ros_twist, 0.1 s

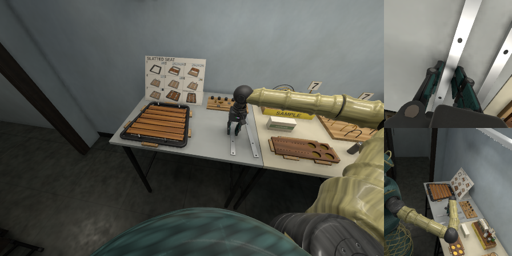R 585 -421 18, 0 0 -100, -48 -88 0, 31. Base. Head -18 45. Camera 127 -26 594, 67 -22 -71, -31 -95 0

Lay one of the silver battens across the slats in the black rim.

twist: {linear: {x: 0.000, y: 0.000, z: 0.000}, angular: {x: 0.00, y: 0.00, z: 0.00}}
gripper: {position: 0.002}
cmd_vel: {linear: {x: 0.000, y: 0.000}, angular: {z: 0.00}}
head: {pan: 0.00, tilt: 0.00}
